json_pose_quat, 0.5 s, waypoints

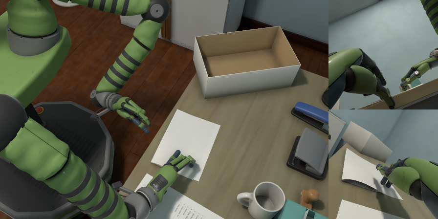R 701 13 -16, 17 53 -83, 24 80 55, 0, tips 54 104 113, 23 93 143, 6 94 144. L 535 108 7, 96 -20 -20, -21 0 -98, 15, tips 17 -20 147, 15 -67 144, 5 -33 82. Camera 865 -338 909, -28 49 -82, 88 48 -2
{"right": {"position": [0.701, 0.013, -0.016], "rotation": [0.048, 0.141, 0.947, 0.284], "gripper": 0.000, "thumb": [0.054, 0.104, 0.113], "index": [0.023, 0.093, 0.143], "middle": [0.006, 0.094, 0.144]}, "left": {"position": [0.535, 0.108, 0.007], "rotation": [0.386, -0.501, 0.591, -0.500], "gripper": 0.015, "thumb": [0.017, -0.020, 0.147], "index": [0.015, -0.067, 0.144], "middle": [0.005, -0.033, 0.082]}}

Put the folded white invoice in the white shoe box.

{"right": {"position": [0.633, 0.010, -0.018], "rotation": [0.045, 0.148, 0.947, 0.282], "index": [0.023, 0.092, 0.143], "middle": [0.006, 0.091, 0.144]}, "left": {"rotation": [0.385, -0.502, 0.592, -0.500], "thumb": [0.016, -0.014, 0.145], "middle": [0.005, -0.034, 0.083]}}
